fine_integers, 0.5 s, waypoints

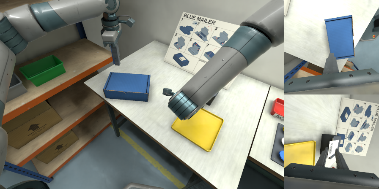R 573 -190 89, 74 -46 -50, 42 -26 87, 31. L 668 218 137, 0 0 -100, -100 -3 0, 0. Base. Head 9 48. Camera 134 13 527, 66 10 -75, 15 -99 0
57327,-18961,8876,18780,10426,6053,3083,66832,21757,13697,-22588,21814,-7,0,0,0,0,1498,8409

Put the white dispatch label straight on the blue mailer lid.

57329,-18946,9355,18777,10428,6054,0,66836,21761,13696,-22592,21817,0,0,-4,1,3,1507,8427
